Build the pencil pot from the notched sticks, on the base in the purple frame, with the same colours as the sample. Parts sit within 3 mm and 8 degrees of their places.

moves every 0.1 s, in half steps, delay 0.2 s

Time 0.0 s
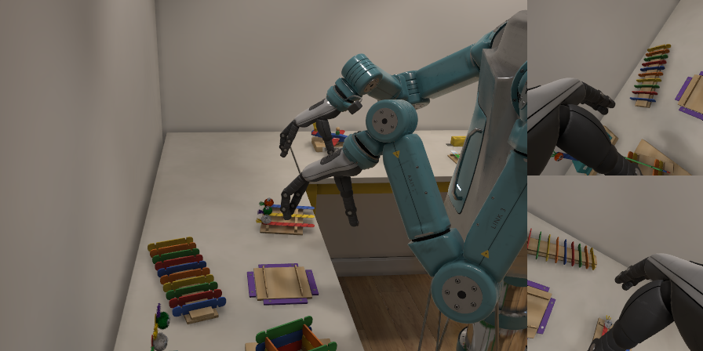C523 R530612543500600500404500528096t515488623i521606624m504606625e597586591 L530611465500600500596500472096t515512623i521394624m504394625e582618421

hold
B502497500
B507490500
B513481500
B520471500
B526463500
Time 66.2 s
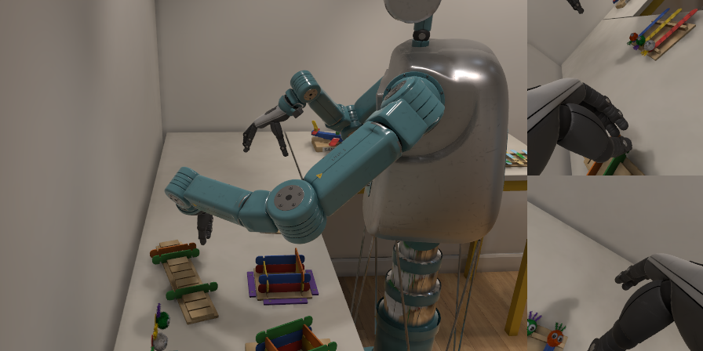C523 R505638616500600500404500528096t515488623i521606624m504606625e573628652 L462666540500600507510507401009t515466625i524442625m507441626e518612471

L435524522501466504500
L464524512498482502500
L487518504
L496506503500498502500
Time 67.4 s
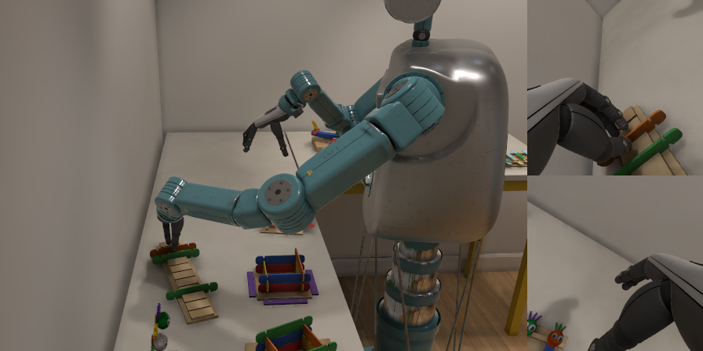C523 R505638616500600500404500528096t515488623i521606624m504606625e573628652 L447675545497600508537509408009t515466625i524442625m507441626e515614482

Li500505500
Lt500495499i500507499m500506499
L500498500t500498499i500503499m500502499
L500488500t500494498i499503499m499503498
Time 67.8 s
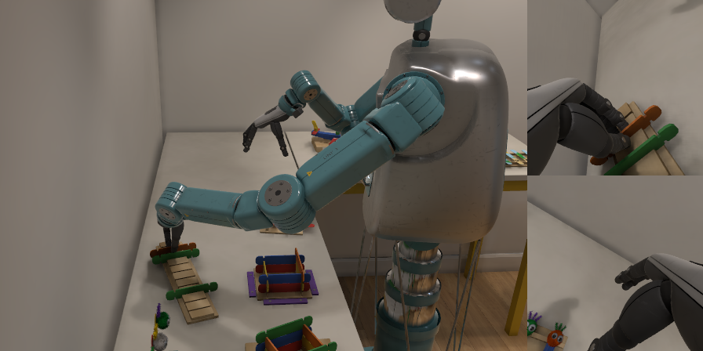C523 R505638616500600500404500528096t515488623i521606624m504606625e573628652 L447677545497600508537509408001t515461625i524445626m507446626e515615484

L502472498500502500500t501489496i499504498m499504497
L511448494500510500500t501488496i499504498m499505497e495478470
L525432490500524500500i499505498e493472461
L550436475500546500500
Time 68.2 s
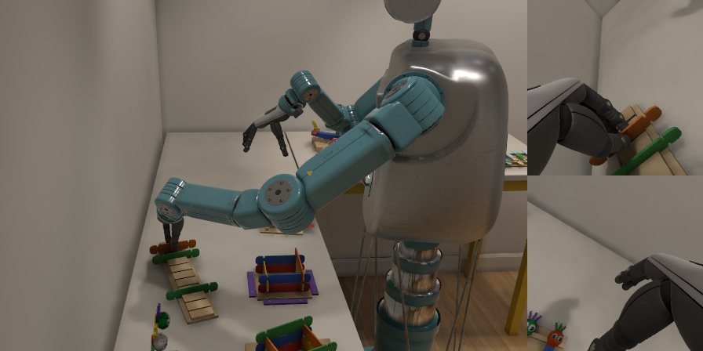C523 R505638616500600500404500528096t515488623i521606624m504606625e573628652 L448672545497600508535509407000t515460624i524447625m506447625e515613481

L575456463500566498500
L586474457500578498500
L586486459500586498500
L585494461500588498500
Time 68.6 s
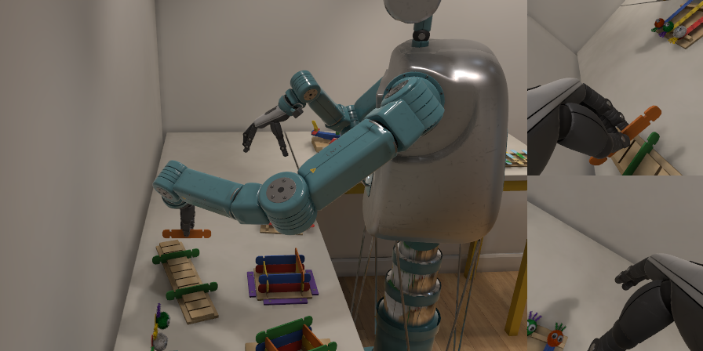C523 R505638615500600500404500528096t515488623i521606624m504606625e573628652 L462661538500600508493508401000t515460624i524447625m506447625e516609472

L583498461500588498500
L582500459500590498500
L584500459500590498500
L588500458500588498500e502492487
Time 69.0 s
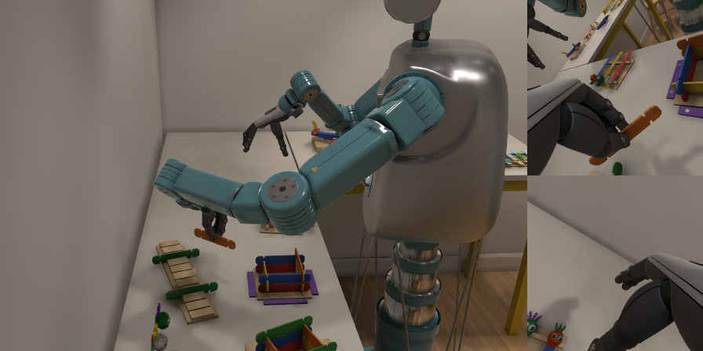C523 R505638616500600500404500528096t515488623i521606624m504606625e573628652 L479660529504600506435508424000t515460624i524447625m506447625e516608471

L592502457500584498500
L590506458500574498500
L581510462498558498500e511488472
L556516474498536498500e506488479
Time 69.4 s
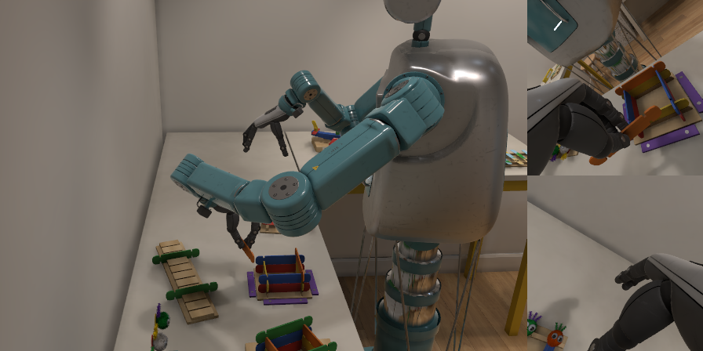C523 R505638616500600500404500528096t515488623i521606624m504606625e573628652 L498661521507600503404507473000t515460624i524447625m506447625e518607466

L530518487500518498500e505496491
L511516496
hold
hold
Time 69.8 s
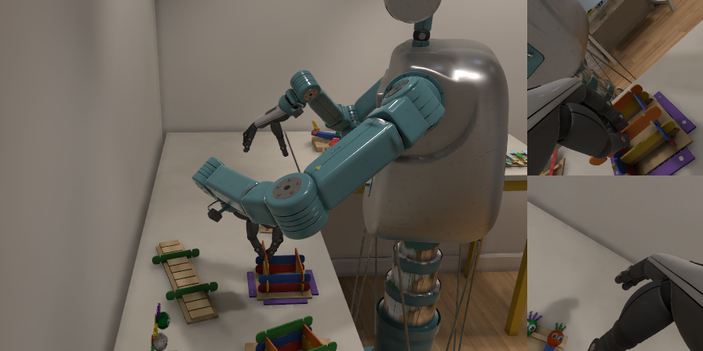C523 R505637616500600500404500528096t515488623i521606624m504606625e573628652 L506664517508600501401508490000t515460624i524447625m506447625e519606463

L500500500
hold
L500506500500500502500
L500512500499502504500
L500518500499502504500
L500518502
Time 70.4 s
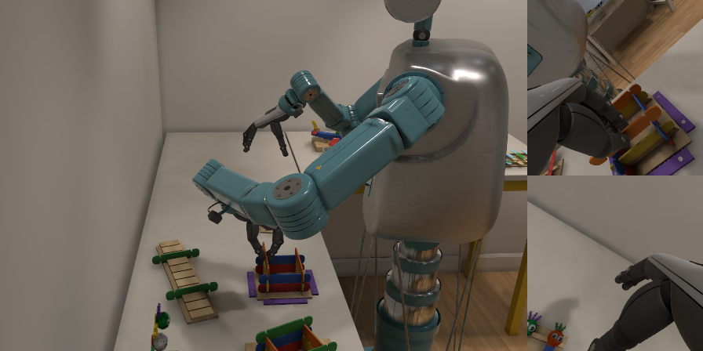C523 R505638616500600500404500528096t515488623i521606624m504606625e573628652 L506664517507600501401507490000t515460624i524447625m506447625e519606464

L500516500
L500514500
hold
hold
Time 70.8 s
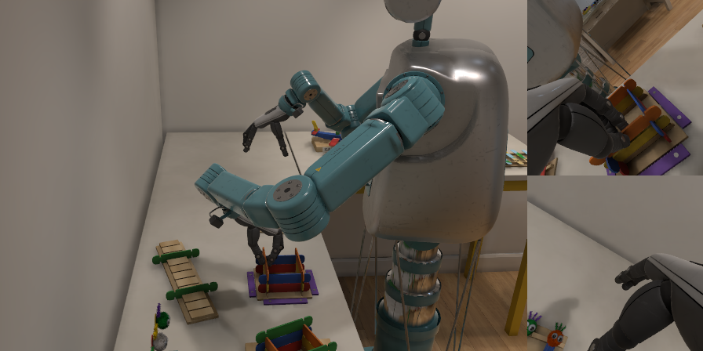C523 R505638616500600500404500528096t515488623i521606624m504606625e573628652 L506668517506600500401506491000t515460624i524447625m506447625e519608464

L500502500
hold
Lt501492498i499504499m500503499
Lt500497499i500501499m500501499
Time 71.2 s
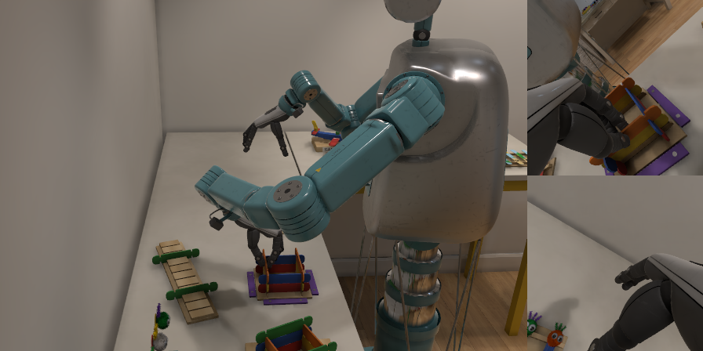C523 R505638616500600500404500528096t515488623i521606624m504606625e573628652 L506669517506600500401505491000t515460624i524447625m506447625e519608464

Lt500501500i500499500m500499500
Lt500501500m500499500
Lt500502500i500498500m500498500
Lt500502500i500497500m500497500
Lt500503500i500497500
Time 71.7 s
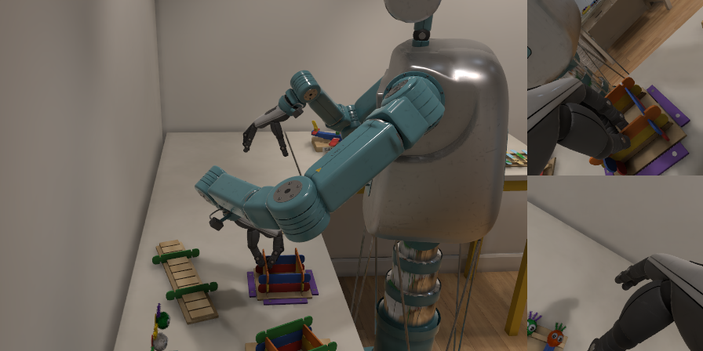C523 R505638616500600500404500528096t515488623i521606624m504606625e573628652 L506669517506600500401505491001t515462624i524446625m506446625e519608464

Lt500502500i500497500m500497500
hold
hold
L500498500
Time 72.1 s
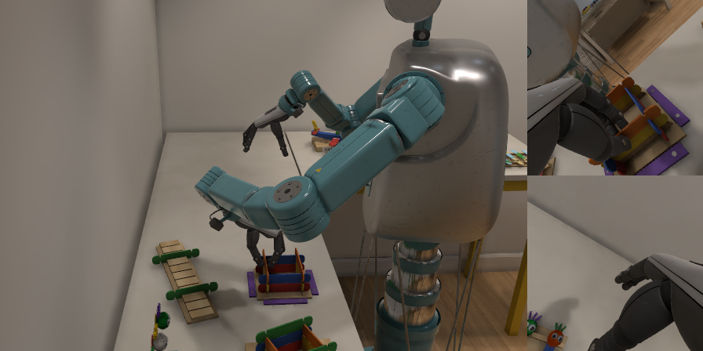C523 R505638616500600500404500528096t515488623i521606624m504606625e573628652 L506669517506600500401506491008t515465624i524442625m506442625e519608464

L500486500
L496474499500496500500
L474470490500474500500
L450474482500448500500
L437488477502426500500
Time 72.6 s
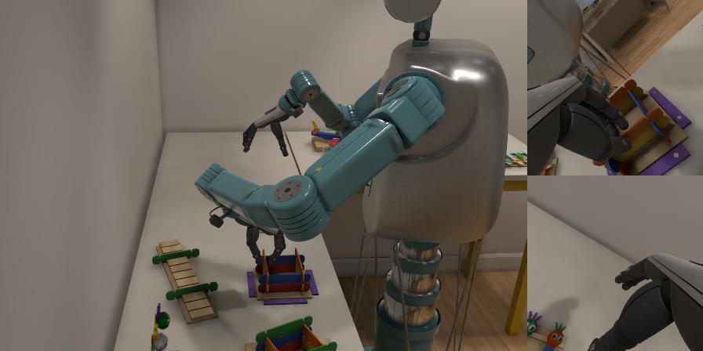C523 R505638616500600500404500528096t515488623i521606624m504606625e573628652 L506667517505600500401505490008t515465624i524441625m506441625e519607464

L435502475502416498500
L439510476502412498500
L444510479500412500500
L446508479500412502500e531484456
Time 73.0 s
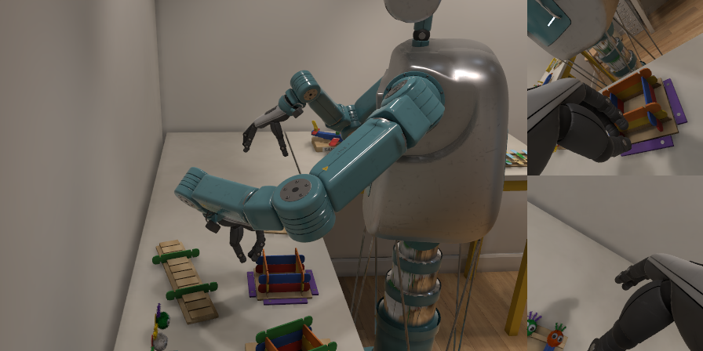C523 R505638615500600500404500528096t515488623i521606624m504606625e573628652 L492664512506600504421507439008t515465624i524441625m506441625e523604456

L446508479502412502500
L446510479502412502500
L444510479502414502500
L437514477502416502500
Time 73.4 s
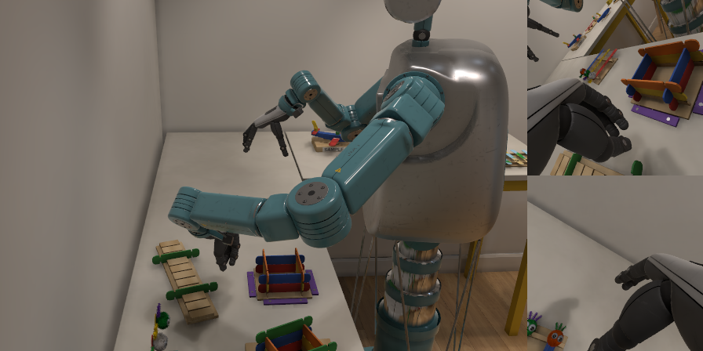C523 R505638616500600500404500528096t515488623i521606624m504606625e573628652 L482666508503600507467507406008t515465624i524441625m506441625e528602450

L437520477502424502500
L452522482500448502500
L470520491500474502500
L487514498500490500500
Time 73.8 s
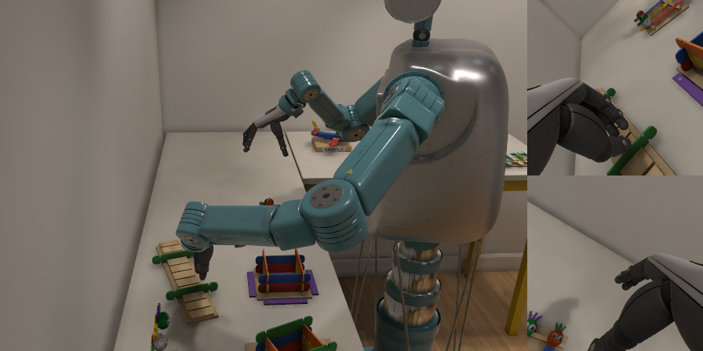C523 R505637616500600500404500528096t515488623i521606624m504606625e573628652 L469669503498600508526509404008t515465624i524441625m506441625e533601445

hold
L500502500
hold
L500502500
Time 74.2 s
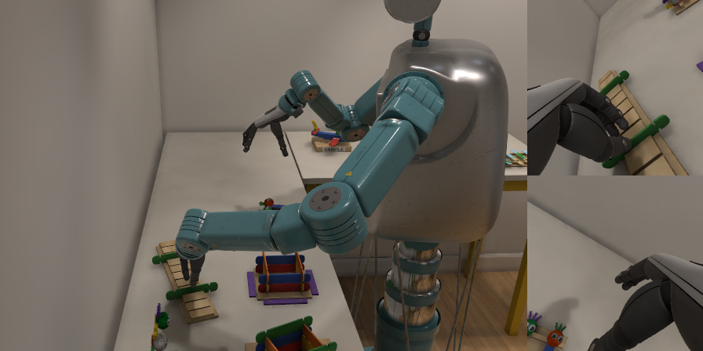C523 R505638616500600500404500528096t515488623i521606624m504606625e573628652 L465671502497600508538509408008t515465624i524441625m506441625e533602446

L500514500
L500528500
L500530500
L500522498
L500512500
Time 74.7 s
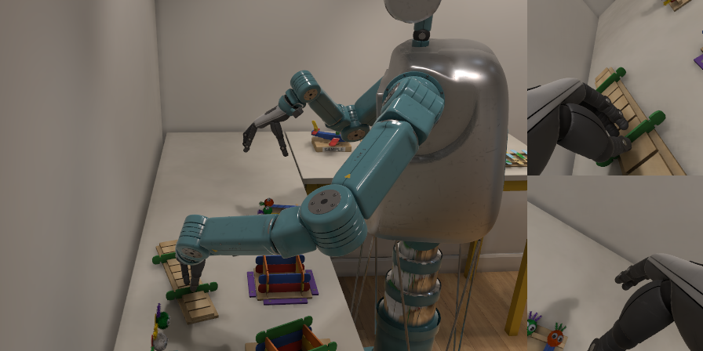C523 R505638616500600500404500528096t515488623i521606624m504606625e573628652 L465675502497600508538509408008t515465624i524441625m506441625e533604447

hold
hold
Lt500497500i500503500m500502500
Lt500494500i500505500m500505500
hold
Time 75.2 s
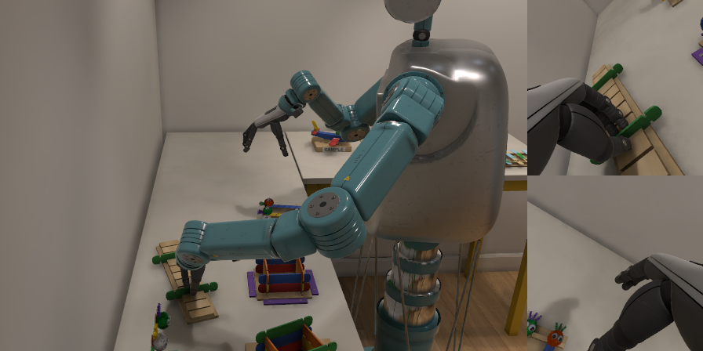C523 R505638616500600500404500528096t515488623i521606624m504606625e573628652 L465677502497600508538509408008t515465624i524441625m506441625e533606448

Lt500495500i500505500m500505500
L500498500t500498500i499501500m500501500
L500488500t501494498i499502499m500502499
L502474500500502500500t501489496i498504498m500503498e498478488
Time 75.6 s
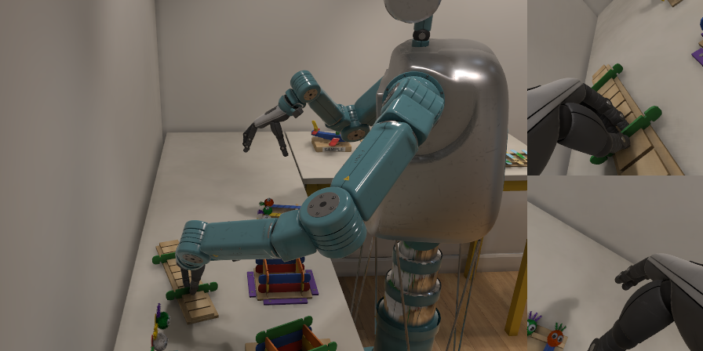C523 R505638616500600500404500528096t515488623i521606624m504606625e573628652 L465677502497600508538509408000t515461625i525446626m506446626e533605448

L507448503t502488495m500504497
L518428509500504500500i499505498m500505497
L545432523500508500500i499506498m499506498
L567446535500512500500t501490497m499506498
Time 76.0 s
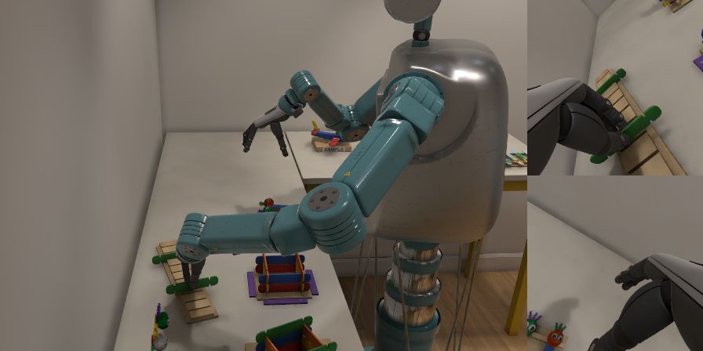C523 R505638616500600500404500528096t515488623i521606624m504606625e573628652 L465672502497600508537509407000t515459624i524446626m506445625e533601445

L585466544500516500500
L589480545500516498500
L593492547500518498500
L594498549500518498500
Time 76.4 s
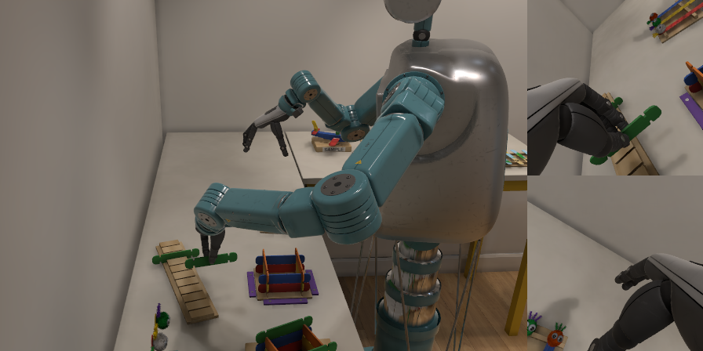C523 R505638616500600500404500528096t515488623i521606624m504606625e573628652 L480659510497600508528508404000t515460624i524446625m506446625e538592438

L592500549502516500500
L591500547502516500500
L587502544500514498500
L578506539500510498500
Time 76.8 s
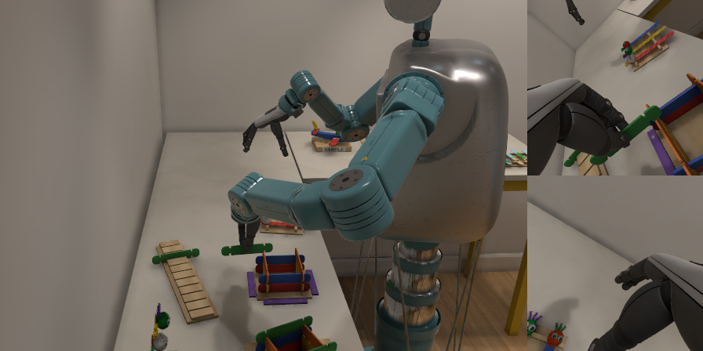C523 R505638616500600500404500528096t515488623i521606624m504606625e573628652 L500659520498600508516508402000t515460624i524446625m506446625e541590436

L554510529500506500500
L531512517502504500500
L514508508
hold
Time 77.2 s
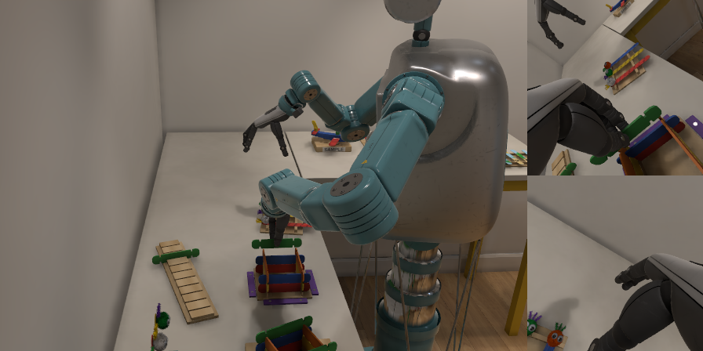C523 R505638616500600500404500528096t515488623i521606624m504606625e573628652 L513660527499600508510508401000t515460624i524446625m506446625e541592436

hold
hold
hold
hold
L498502498
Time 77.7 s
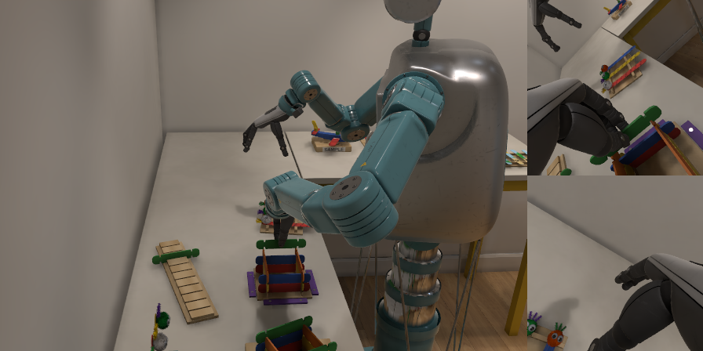C523 R505638616500600500404500528096t515488623i521606624m504606625e573628652 L515661528499600508509508401000t515460624i524446625m506446625e541593436

L498502498498500500500
hold
hold
L500504500500498500500
L502510500
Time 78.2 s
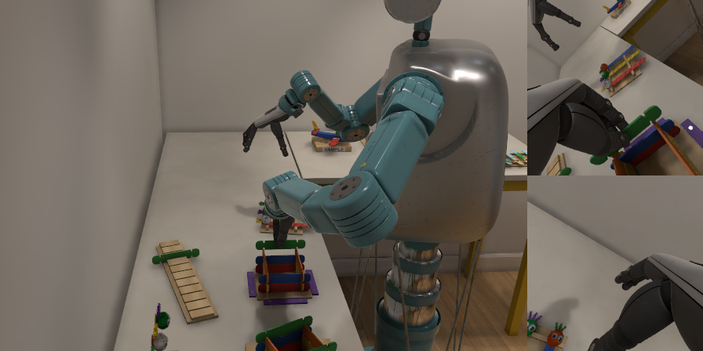C523 R505638616500600500404500528096t515488623i521606624m504606625e573628652 L515661527499600507509507401000t515460624i524446625m506446625e541593437

L502516500
L500518500
L500516500
L500514500
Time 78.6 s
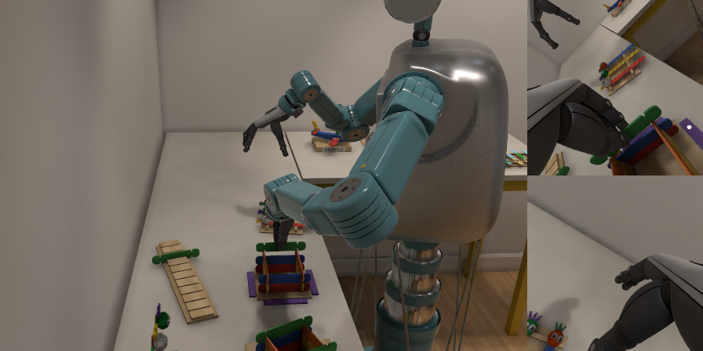C523 R505638616500600500404500528096t515488623i521606624m504606625e573628652 L515663527499600507510508401000t515460624i524446625m506446625e541594437

Lt500489496
hold
hold
Lt500494498i500503499m500503498
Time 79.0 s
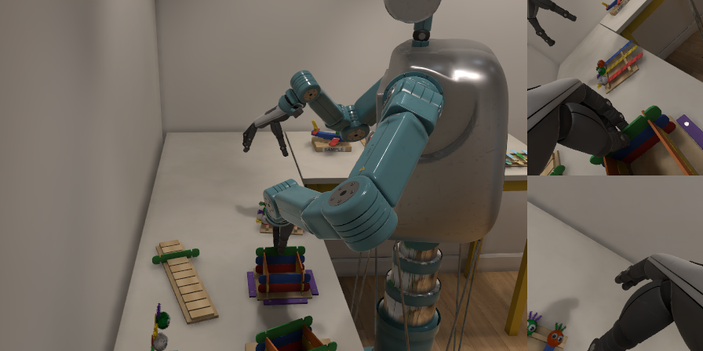C523 R505638616500600500404500528096t515488623i521606624m504606625e573628652 L515666527499600507510508401000t515460624i524446625m506446625e541596437

Lt501500500i500501500m500501500
Lt500501500i500499500m500499500
Lt500502500i499498500m500498500
Lt500502500i500497500m500497500
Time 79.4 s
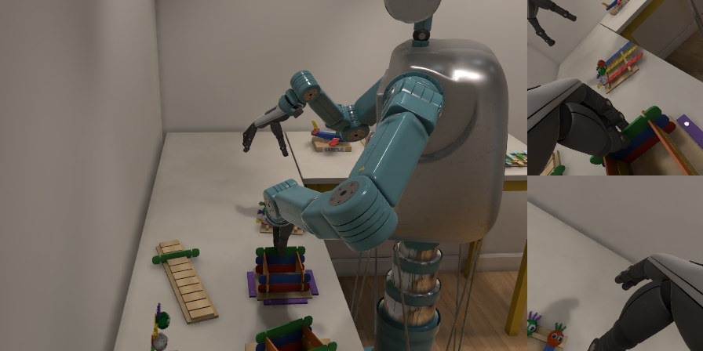C523 R505638616500600500404500528096t515488623i521606624m504606625e573628652 L515666527499600507510508401000t515461625i524446626m506446626e541596437

Lt500502500i500497500m500497500
Lt500503500i500497500m500497500
hold
hold
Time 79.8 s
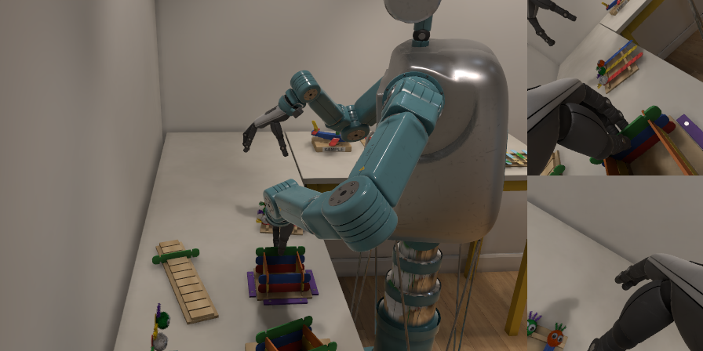C523 R505638616500600500404500528096t515488623i521606624m504606625e573628652 L515666527499600507510507401005t514463625i524443626m506442625e541596437

hold
L500494500
L500480500t501500500
L482472503500498498500
L451472509500496498500
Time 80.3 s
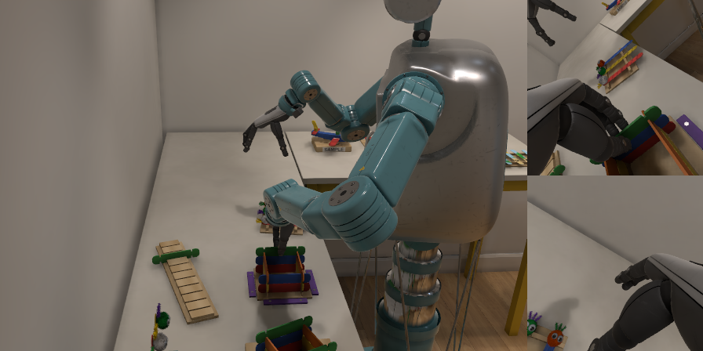C523 R505638616500600500404500528096t515488623i521606624m504606625e573628652 L515665527499600507510507401009t514465625i524441626m506441625e541595437

L419482512500492500500
L401496515500488502500
L393506517500486502500e461532541
L393510517500486500500e457530546
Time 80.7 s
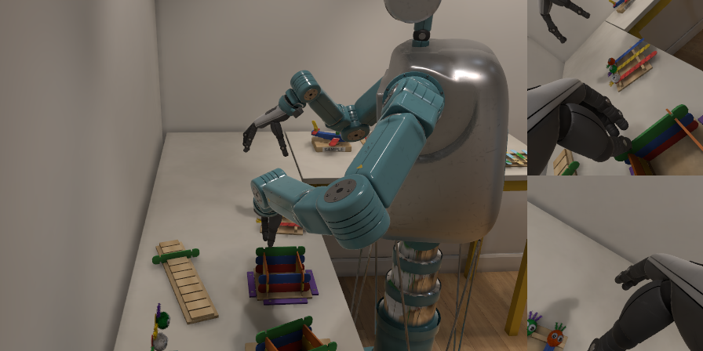C523 R505638616500600500404500528096t515488623i521606624m504606625e573628652 L503660529499600507514507401009t515465625i524441626m506441625e536598441

L393512517500486500500
L392512519500484502500
L391510517500484502500
L393510517500484502500
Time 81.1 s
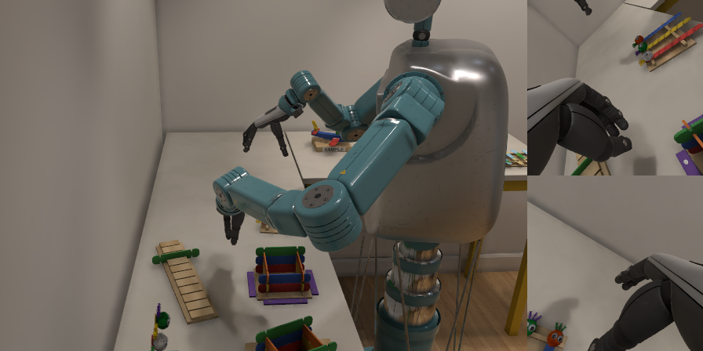C523 R505638616500600500404500528096t515488623i521606624m504606625e573628652 L480662533499600507524508403009t515465625i524441626m506441625e527605452

L397518516500486502500
L405528515500488502500
L427532511501492504500
L458532505
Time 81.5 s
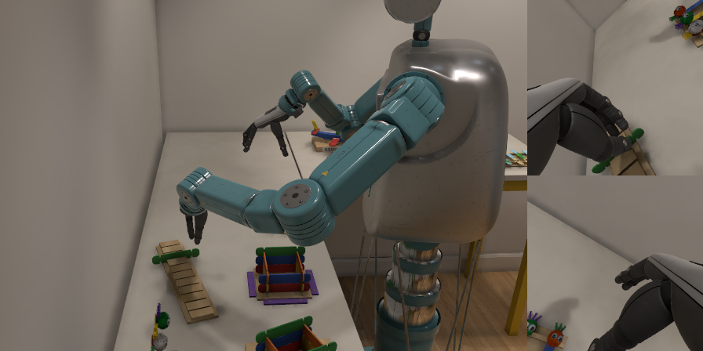C523 R505638616500600500404500528096t515488623i521606624m504606625e573628652 L458666536498600508534508406009t515465625i524441626m506441625e519609467

L484526501498498502500
hold
L500504500
hold
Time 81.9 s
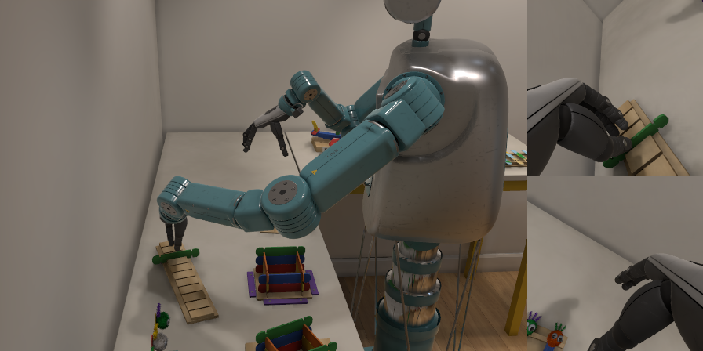C523 R505638616500600500404500528096t515488623i521606624m504606625e573628652 L450671537497600508537509407009t515465625i524441626m506441625e517611473

hold
L500514500
L498528500
L498530502502498500500
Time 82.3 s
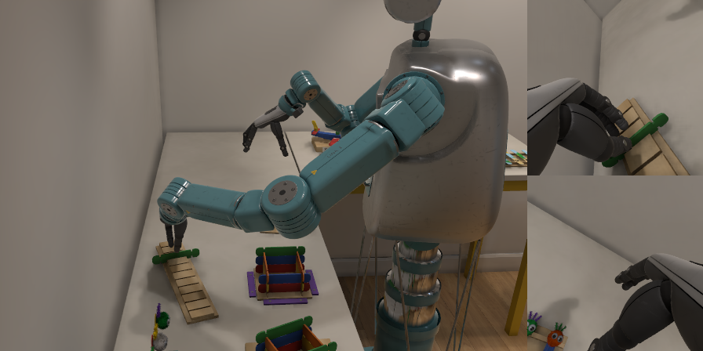C523 R505637616500600500404500528096t515488623i521606624m504606625e573628652 L450672537496600508537508407009t515465625i524441626m506441625e517612473

L498524502
hold
L500504500
hold
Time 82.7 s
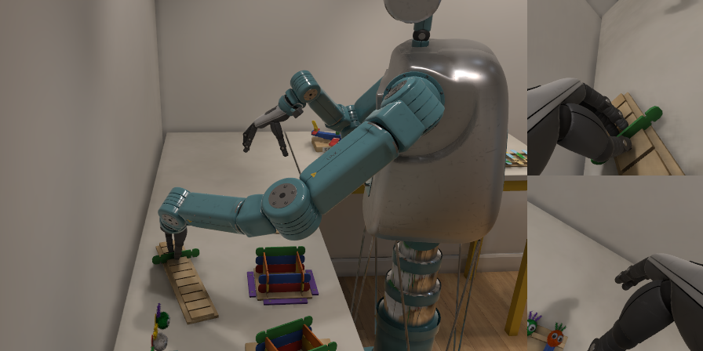C523 R505638616500600500404500528096t515488623i521606624m504606625e573628652 L450677538497600509538509408009t515465625i524441626m506441625e517614475

Lt500494500i500506500m500505500
hold
Lt500494500i500506500m500505500
Li500504499
L500494500t500494498m500502499
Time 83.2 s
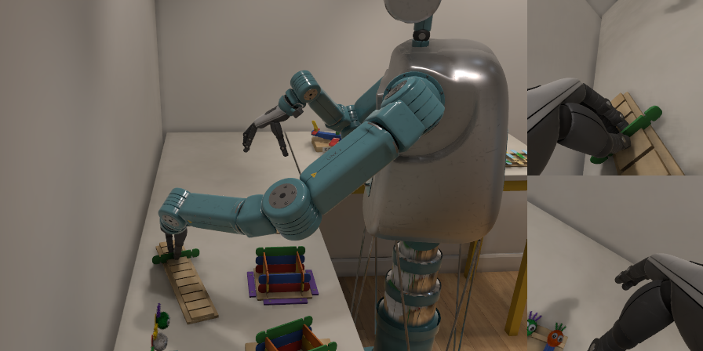C523 R505638616500600500404500528096t515488623i521606624m504606625e573628652 L450677538497600508538509408001t515461625i524445626m506445626e517614475

L500480500t501490496i499504498m500503498
L506454497500502500500t501488495i498505497m500504497
L515428491500504500500e499466458
L536420484500506500500i498507498m499506498
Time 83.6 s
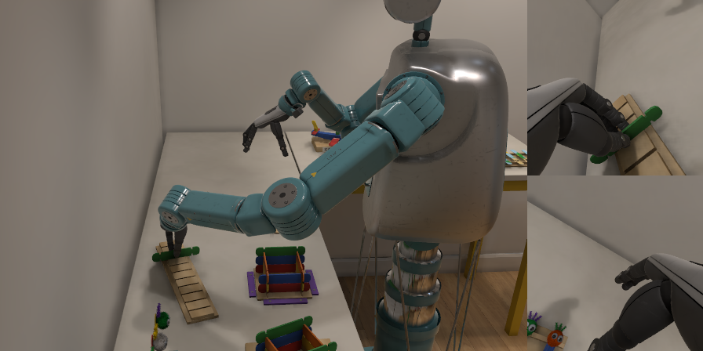C523 R505638616500600500404500528096t515488623i521606624m504606625e573628652 L450673538497600508537509408000t515460624i524446626m506445625e517612473

L564434471500508500500
L586456460500510498500
L598474454500512498500
L604488453500514498500
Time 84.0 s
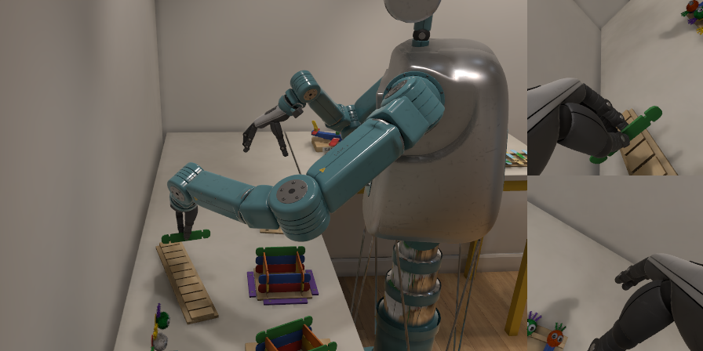C523 R505638616500600500404500528096t515488623i521606624m504606625e573628652 L462659532496600508532509406000t515460624i524447626m506446626e522605458

L604496453500516498500
L604500453500516498500
L604502453500514498500
L602502454500514500500
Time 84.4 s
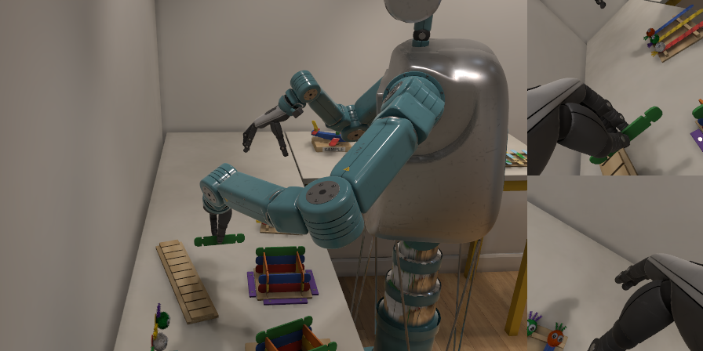C523 R505638616500600500404500528096t515488623i521606624m504606625e573628652 L484657522498600508522508403000t515460624i523447626m506446626e534597442

L602502454502514498500
L600502456502512498500
L594506457500510498500
L575512467
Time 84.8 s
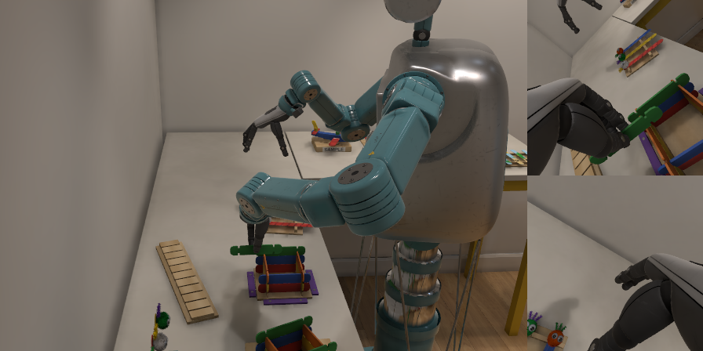C523 R505638616500600500404500528096t515488623i521606624m504606625e573628652 L503657514498600508514508401000t515460624i523447626m506446626e543587434

L547520480500504498500
L521520490
L505510495
hold
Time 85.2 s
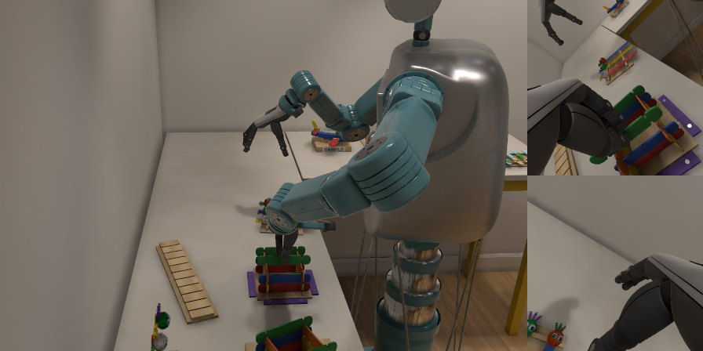C523 R505638616500600500404500528096t515488623i521606624m504606625e573628652 L517660508499600508510508401000t515460624i523447626m506446626e548575430

L500500500
hold
L500504500500498500500
L498510500502496502500
L498514500504494501500
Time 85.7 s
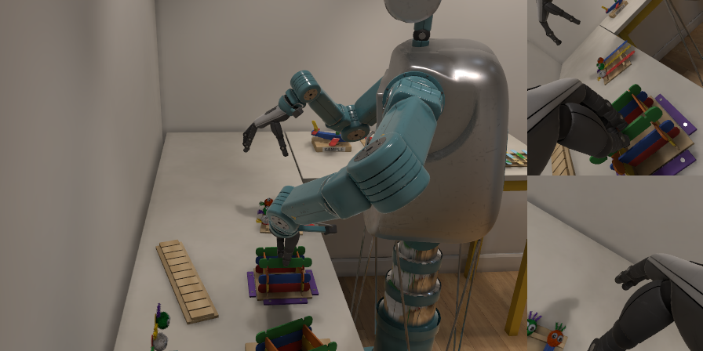C523 R505638616500600500404500528096t515488623i521606624m504606625e573628652 L517661507499600508510508401000t515460624i523447626m506446626e549575430

L500518500
L500518500
L500516500
L500510500
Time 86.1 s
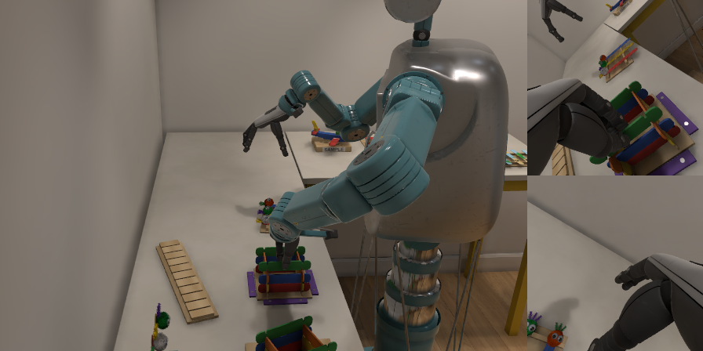C523 R505638616500600500404500528096t515488623i521606624m504606625e573628652 L517664508499600510513510401000t515460624i523447626m506446626e548576430

hold
L500502500
hold
hold
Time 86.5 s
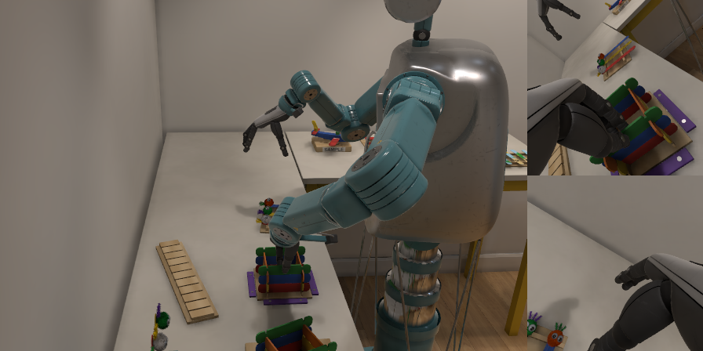C523 R505638616500600500404500528096t515488623i521606624m504606625e573628652 L517666508499600510513510401000t515460624i523447626m506446625e548578430

Lt501494499i500503499m500502499
Lt500499500i500500501m500501500
Lt500501500i500499500m500499500
Lt500501500i499498500m500498500
Lt500502499i499498499m500497499
Lt500503500i500497500m500497500
Lt500504500i500497500m500497500
